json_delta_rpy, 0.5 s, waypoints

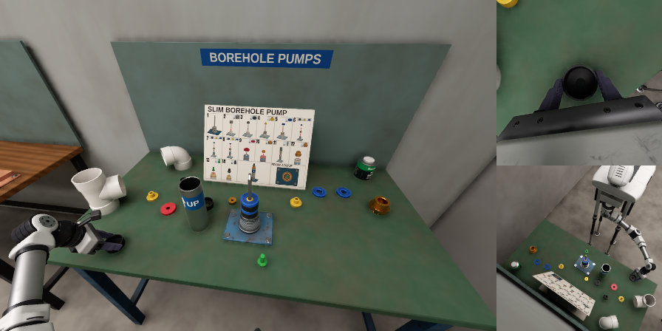R 602 527 27, 42 -26 -87, -54 -84 -1, 61. Base. Head 5 36. Camera 257 8 647, 80 7 -59, 9 -100 0

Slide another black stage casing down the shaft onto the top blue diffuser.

{"arm": {"position": {"x": 3.1, "y": -22.2, "z": 41.0}, "grip": 0.49}, "base": {"forward": -0.2, "left": 0.2, "turn_left": 0.0}}
